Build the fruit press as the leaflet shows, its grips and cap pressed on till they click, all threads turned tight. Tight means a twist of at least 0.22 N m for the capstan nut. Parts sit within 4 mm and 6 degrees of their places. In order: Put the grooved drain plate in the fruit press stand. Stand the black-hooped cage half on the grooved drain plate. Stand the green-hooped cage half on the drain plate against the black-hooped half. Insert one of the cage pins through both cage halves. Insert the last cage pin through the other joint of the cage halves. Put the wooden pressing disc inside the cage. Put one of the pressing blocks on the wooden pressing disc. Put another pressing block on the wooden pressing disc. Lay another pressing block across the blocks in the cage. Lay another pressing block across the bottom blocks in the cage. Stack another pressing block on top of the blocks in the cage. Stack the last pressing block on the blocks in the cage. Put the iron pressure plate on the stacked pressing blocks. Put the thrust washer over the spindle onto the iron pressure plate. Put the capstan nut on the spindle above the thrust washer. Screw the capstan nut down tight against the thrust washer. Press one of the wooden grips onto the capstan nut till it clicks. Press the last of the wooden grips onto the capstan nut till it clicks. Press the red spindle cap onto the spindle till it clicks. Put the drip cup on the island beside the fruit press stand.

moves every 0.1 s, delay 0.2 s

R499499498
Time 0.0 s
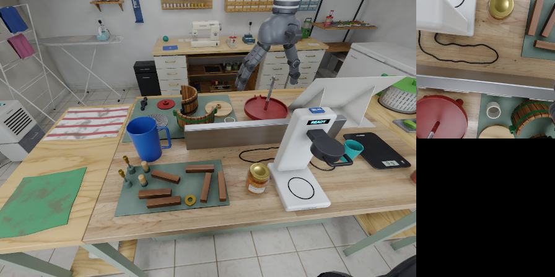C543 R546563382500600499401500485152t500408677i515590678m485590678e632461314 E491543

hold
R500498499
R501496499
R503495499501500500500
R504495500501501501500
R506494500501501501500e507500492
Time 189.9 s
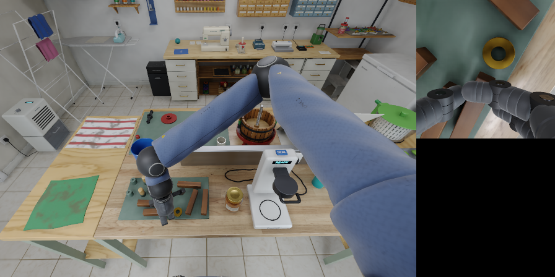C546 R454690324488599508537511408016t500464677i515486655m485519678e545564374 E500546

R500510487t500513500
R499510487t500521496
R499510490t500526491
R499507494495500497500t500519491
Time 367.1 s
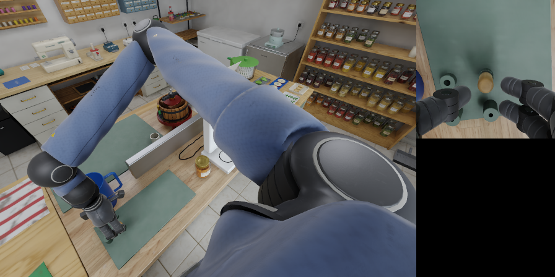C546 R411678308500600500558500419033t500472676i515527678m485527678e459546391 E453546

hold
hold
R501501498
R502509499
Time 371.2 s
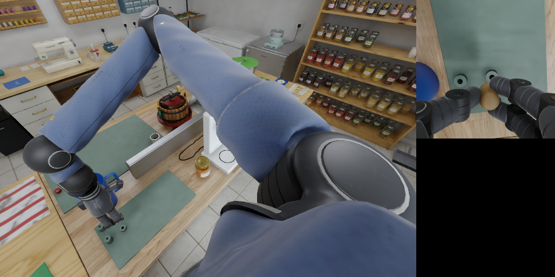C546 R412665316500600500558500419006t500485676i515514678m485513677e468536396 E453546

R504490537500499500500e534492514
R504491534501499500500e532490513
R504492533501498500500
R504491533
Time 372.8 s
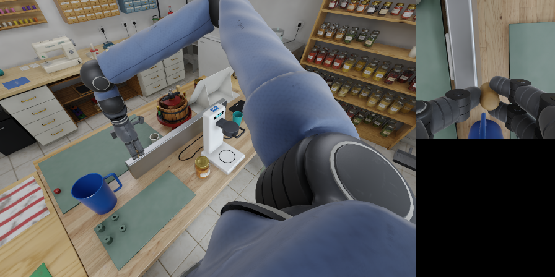C546 R420650378500600500565500424006t500485676i515514678m485513677e514525409 E453546

R504491534501499500500
R504491534501498500500
R505492535
R505492534501499500500
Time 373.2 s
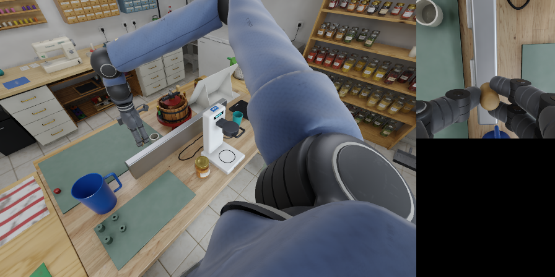C546 R421647393500600500567500425006t500485676i515514678m485513677e521523410 E453546

R505491534501499500500e508497500
R505490535501499499500e507496500
R504490534501499500500e505498500
R504491534501498500500t500533481m500472485e505499500
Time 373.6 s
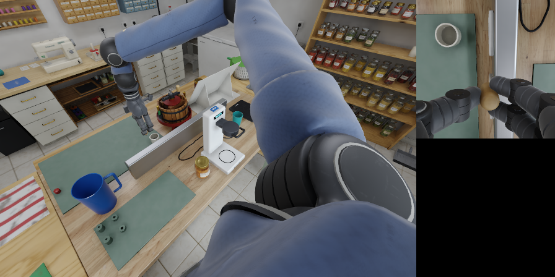C546 R423644408500600500568500426006t500485676i515514678m485513677e525522410 E453546

R505492534e503499500
R505492535501499500500
R504490535501499500500
R504491534501499500500
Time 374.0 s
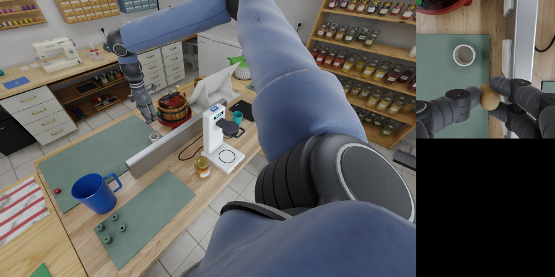C546 R425642424500600500569500428006t500485676i515514678m485513677e527521410 E453546

R504490535501499500500
R505491535500498500500
R505491534
R505491534501499499500e490499499
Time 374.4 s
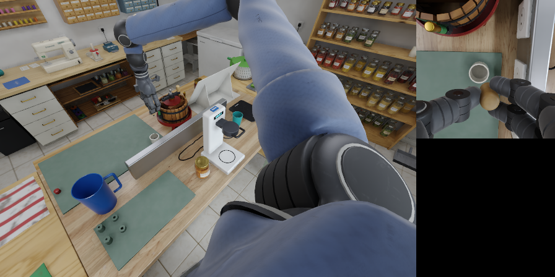C546 R427638439500600500571500430006t500485676i515514678m485513677e527521410 E453546

R505491534e488497498
R504490534501499500500
R505491534501498500500
R505491534
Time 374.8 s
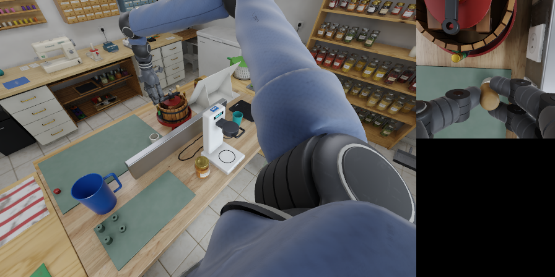C546 R429635455500600500572500431006t500485676i515514678m485513677e524519409 E453546

R505491535501499500500
R504491532501499500500
R504492527
R502493517501499500500
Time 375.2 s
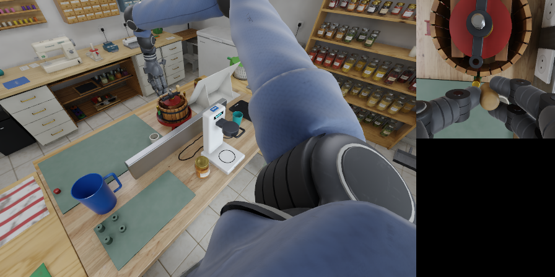C546 R431632471500600500573500432006t500485676i515514678m485513677e519519408 E453546

R501496507
hold
hold
hold
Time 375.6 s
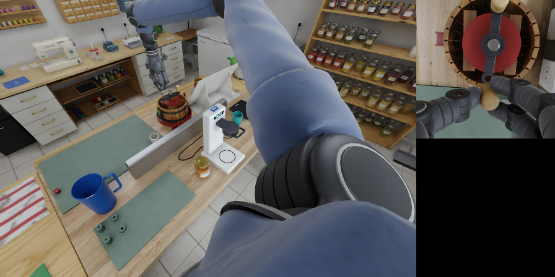C546 R432631475500600500574501433006t500485676i515514678m485513677e517520408 E453546

hold
R500498498
R501498497
hold
R501497497
hold
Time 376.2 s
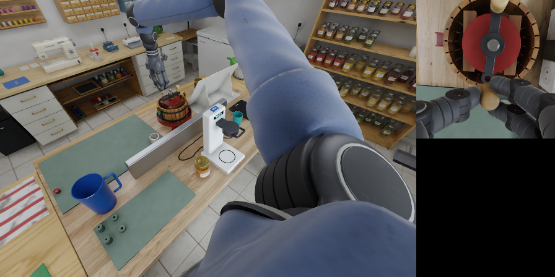C546 R432631475500600501574501433006t500485676i515514678m485513677e517520408 E453546

hold
R499508500497500499500
R499516502494500498500
R499517501495500498500t500532482m500471484
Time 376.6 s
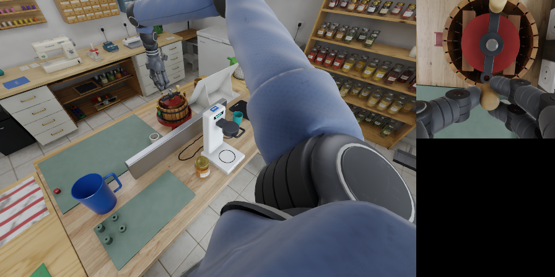C546 R432631475500600500574500433006t500485676i515514678m485513677e515520408 E453546

R500512500498500499500
R501511498
R502511497500500500500
R501513497
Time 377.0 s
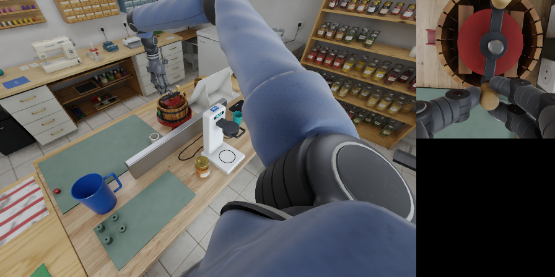C546 R432638476502600494574495433006t500485676i515514678m485513677e510525408 E453546

R499514498
R499510498t500534480i500471485m500473487
R500509498e491508500
Re492507500
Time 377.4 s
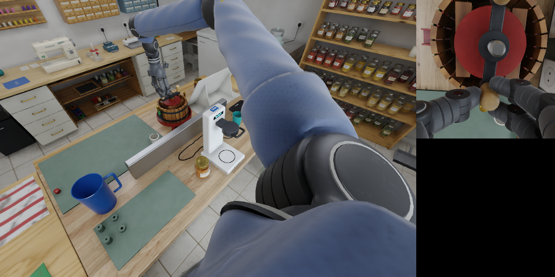C546 R431642476502600494574495433006t500485675i515514678m485513677e508528409 E453546

hold
R501508498
R501502498
R501496498
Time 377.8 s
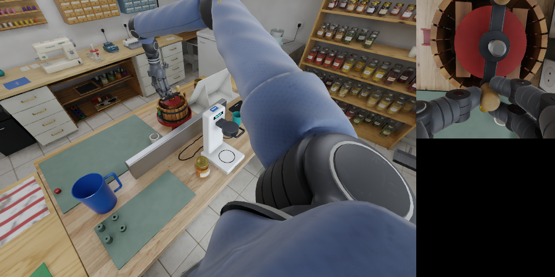C546 R431642477502600494574494433006t500486675i515514678m485513677e508527409 E453546

R500495498
R500495498
hold
hold
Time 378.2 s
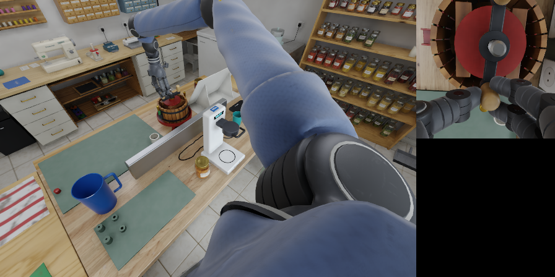C546 R432642476502600494574494433006t500486675i515514678m485514678e509526408 E453546

Rt500518492i500484494m500486494
Rt500501500i500499500m500499500
Rt500499500i500501500m500501500
Rt500498499i500502499m500502499
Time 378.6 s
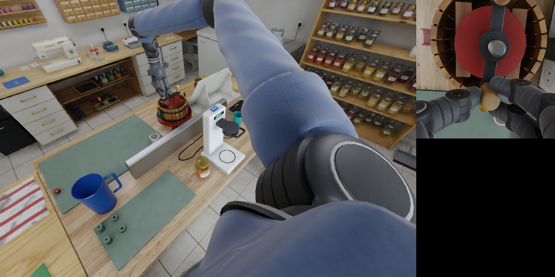C546 R432641476502600494574494433008t500484676i515515678m485514678e509526408 E453546

Rt500497499i500503499m500503499
Rt500492500i500508499m500508499
Rt500489501i500512500m500511500
Rt500492501i500510500m500510500
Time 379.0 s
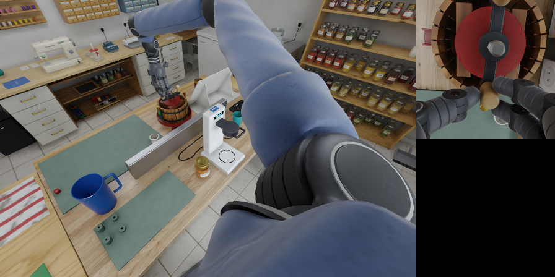C546 R431641476502600494574495433021t500478676i515521678m485521677e509526408 E453546

Ri500504500m500505500
Rm500501500
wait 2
R501484498t500498500i500501500
R499472496
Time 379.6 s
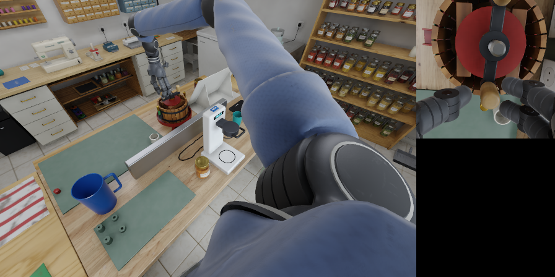C546 R431641476502600494574495433033t500472676i515528678m485528678e509526408 E453546

R491470487
R481480475
R469497464
R461512455500499500500i500499500e480506497
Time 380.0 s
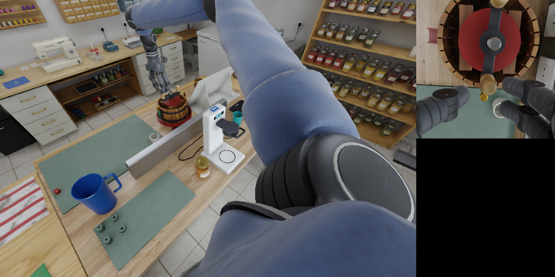C546 R429632473502600494574495433035t500470676i515529678m485528678e509520407 E453546

R458520452501499500500e478509497
R458520452e477512497
R459520451e474514496
R459520451500500501500
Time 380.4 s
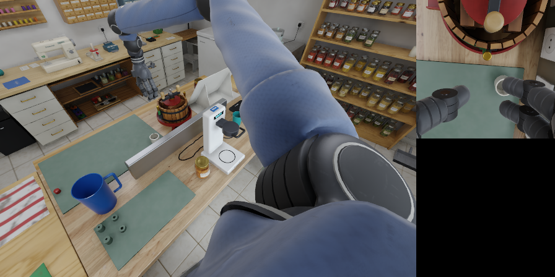C546 R413637455502600496575495434035t500470676i515528678m485528678e502522406 E453546

R459519452
R458520451500499501500
R458520451501499501500
R458520452e464515489
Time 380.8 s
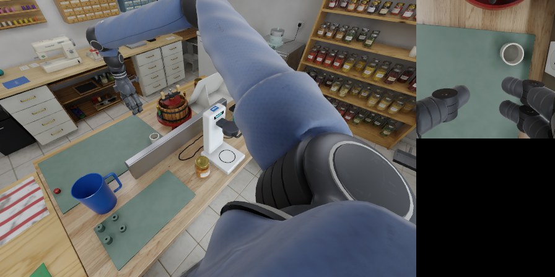C546 R393647433502600496575496434035t500470676i515528678m485528678e491527404 E453546

R459519453e463514487
R459519451500499501500
R459520451
R459520452501499501500
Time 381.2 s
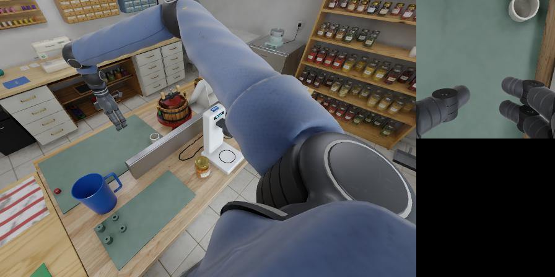C546 R378655416502600497575496434035t500470676i515528678m485528678e476533398 E453546

R459520453
R458519452e457518475
R459519452501500501500
R459519453501499501500
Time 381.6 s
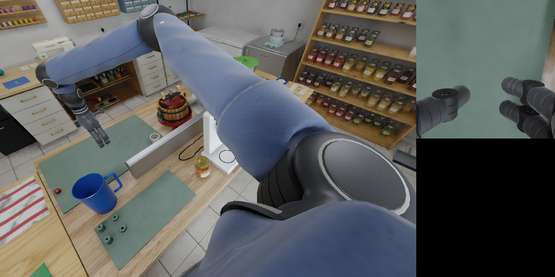C546 R360665396502600498576497435035t500470676i515528678m485528678e458540389 E453546

R460519453501499501500
R459519453
R459520451
R459519452501499501500
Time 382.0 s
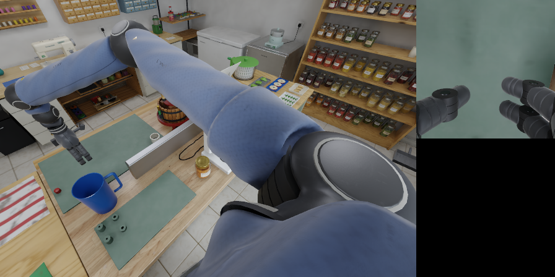C546 R343673377501600499576498435035t500470676i515528678m485528678e441548377 E453546

R462518455e461521456
R466516460e466519457
R474512469501500502500e474515467
R483508479e482513475
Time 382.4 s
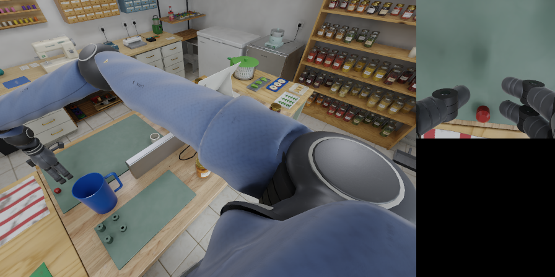C546 R326682358501600499577498436035t500470676i515528678m485528678e426556359 E453546

R491500490501500501500e489508484
hold
R501500499
hold
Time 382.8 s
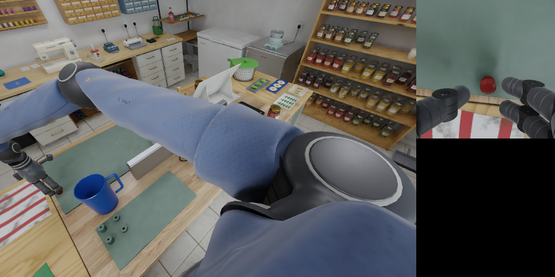C546 R319686351501600500577500436035t500470676i515528678m485528678e421560353 E453546

hold
hold
R501499499
hold
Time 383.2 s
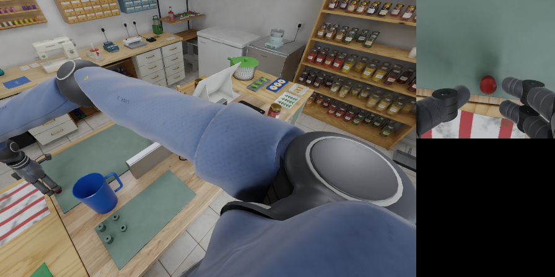C546 R319686351500600500577500436035t500470676i515528678m485528678e421559354 E453546

hold
R501499499
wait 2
R500509498
R500519498
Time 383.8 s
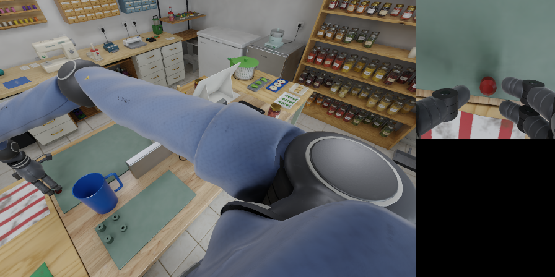C546 R320686351500600500577500436035t500470676i515528678m485528678e421559354 E453546

R500521497
R500516498
R501509498
hold
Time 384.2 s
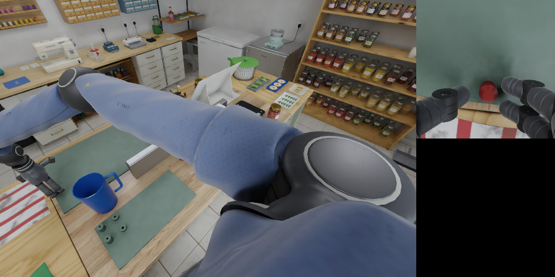C546 R319693351500600500577500436035t500470676i515528678m485528678e420564351 E453546

Ri500501500m500501501
hold
Rt500504500i500497501m500498501
Rm500496500
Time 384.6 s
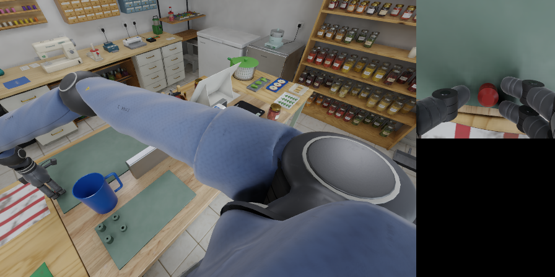C546 R319694351500600500577500436035t500470676i515527678m485527677e420565352 E453546

Rt500504500i500496500
Rt500504500i500495500m500496500
Rt500504500i500495500m500496500
Rt500504500i500495500m500496500
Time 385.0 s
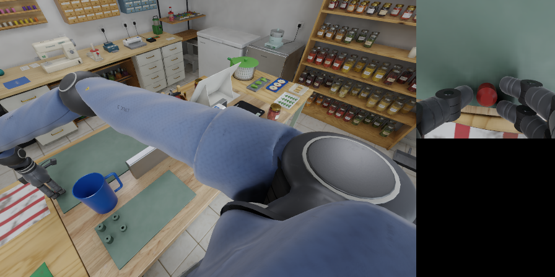C546 R319694351501600500577500436027t500475676i515525678m485524678e420565351 E453546

Rt500504500i500495500m500496500
Rt500504500i500495500m500496500
Rt500504500i500495500m500496500
Rt500504500i500495500m500496500
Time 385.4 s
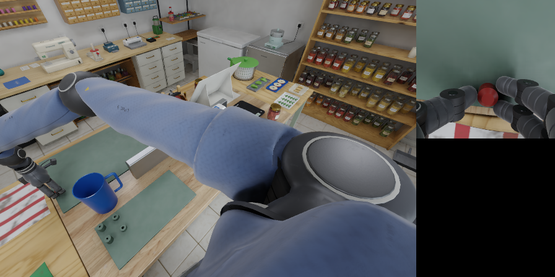C546 R319694351500600500577500436018t500480676i515520678m485519678e420565351 E453546

Rt500499500i500499500m500496500
Rt500507497i500495498m500496498
Rt500521490i500484493m500486494
Rt500533482i500475488m500477489
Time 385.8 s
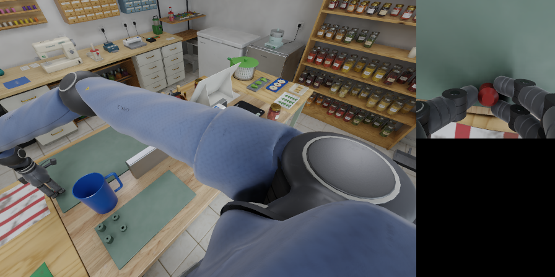C546 R319694351500600500577500436015t500480676i515518678m485517678e420565352 E453546

Rt500534480i500473487m500474488
Rt500533481
Rt500532482i500472487
hold
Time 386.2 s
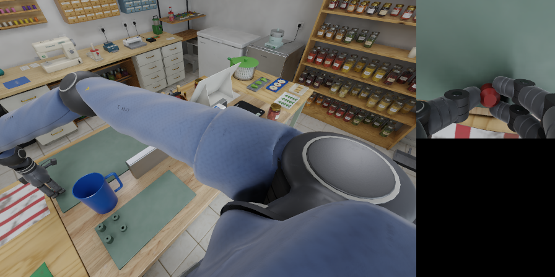C546 R319694351500600500577500436010t500484675i515517677m485516677e420565352 E453546

hold
R503491501
R507483506500499500500
R517478517500498500500
R528478528500497500500
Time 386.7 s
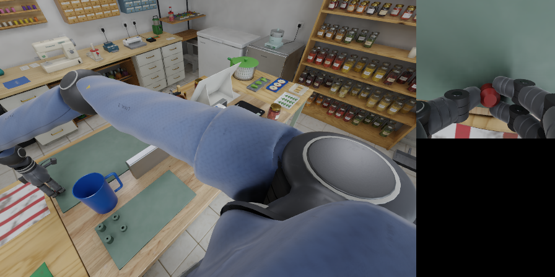C546 R321691352500600500577500437010t500484675i515517677m485516677e422562354 E453546

R536477537500496500500
R540476541499495500500
R541475543499495499500e534477536
R541474543500495499500e535476533
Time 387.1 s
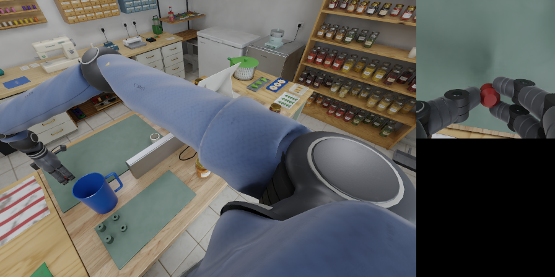C546 R334682367499600500581501441010t500484675i515517677m485516677e435553371 E453546

R540474542500496499500e534479529
R540475542500496499500e535482527
R541474543500495499500e536481525
R542474543500495499500e536482523
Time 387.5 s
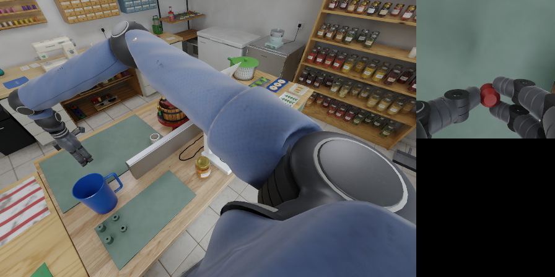C546 R351672385499600501585501447010t500484675i515517677m485516677e452542385 E453546

R540474542500495499500e535482520
R540475542500495499500e535483518
R540475542500496499500e534484516
R540475542500496499500e533485514
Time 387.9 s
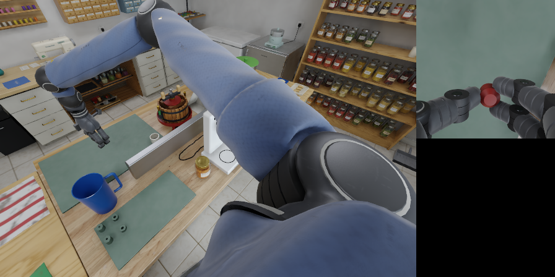C546 R368661404500600500588501453010t500484675i515517677m485516677e469532395 E453546

R540474542500495499500
R541474542500495499500t500531483m500474488
R540474541500496500500
R539474541500496499500
